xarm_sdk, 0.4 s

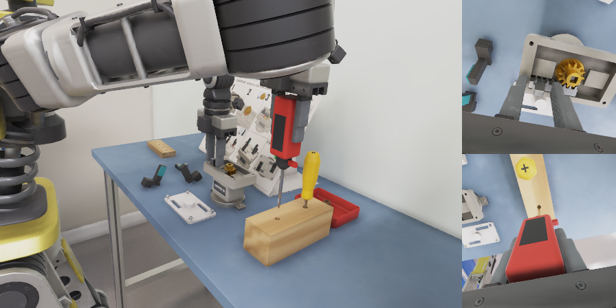R 416 -263 1102, 2 1 -100, 12 -99 0, 42. L 413 -5 956, 0 0 -100, 11 -99 0, 32. Base. Camera 46 -682 1256, 49 80 -35, 86 -50 6
right.set_servo_cartesian([415.7, -263.4, 1101.5, -179.7, -1.1, 6.9])
right.set_gripper_position(324)
left.set_servo_cartesian([412.6, -4.6, 956.0, -180.0, 0.1, 6.2])
left.set_gripper_position(249)
base.move(0.0, 0.0, 0.0)

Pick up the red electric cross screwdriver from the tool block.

right.set_servo_cartesian([415.5, -263.4, 1102.6, -179.7, -1.2, 6.9])
right.set_gripper_position(246)
left.set_servo_cartesian([412.3, -3.5, 978.2, -180.0, 0.0, 6.2])
